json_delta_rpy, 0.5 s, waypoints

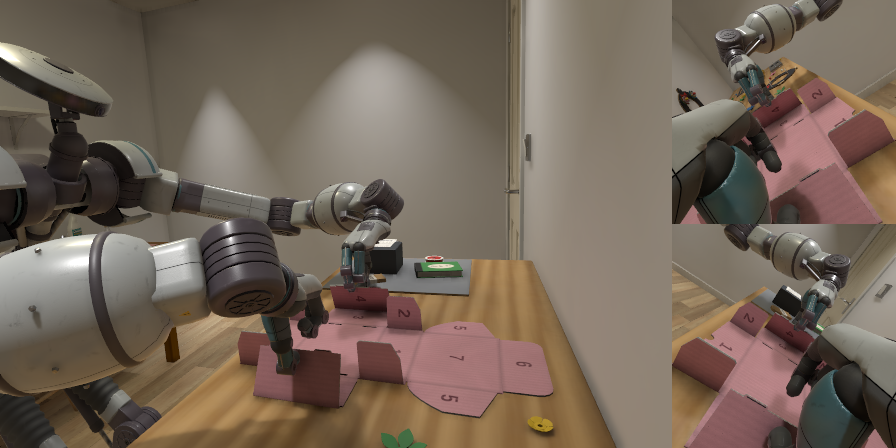R 778 -173 63, 1 29 -96, 3 96 29, 23, tips 26 28 135, 25 88 136, 9 54 93. L 783 107 60, -1 -29 -96, 2 96 -29, 24, tips 25 -27 136, 25 -88 135, 8 -54 93. Base. Camera 1033 -727 351, -32 93 -16, 95 32 -6

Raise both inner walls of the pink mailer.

{"right": {"position": {"x": 0.7, "y": 24.9, "z": -26.0}, "rotation": {"roll": 3.1, "pitch": -0.5, "yaw": 0.1}, "thumb": {"thumb_x": -0.8, "thumb_y": -0.7, "thumb_z": -0.3}, "index": {"index_x": 0.0, "index_y": -0.6, "index_z": -0.2}, "middle": {"middle_x": 0.0, "middle_y": 0.0, "middle_z": 0.1}}, "left": {"position": {"x": -0.1, "y": -25.2, "z": -24.9}, "rotation": {"roll": -2.9, "pitch": -0.1, "yaw": -0.1}, "thumb": {"thumb_x": -0.6, "thumb_y": -0.7, "thumb_z": -2.5}, "index": {"index_x": -0.7, "index_y": 0.6, "index_z": 0.3}, "middle": {"middle_x": 0.0, "middle_y": 0.2, "middle_z": 0.4}}, "base": {"forward": 0.0, "left": 0.1, "turn_left": 0.0}}
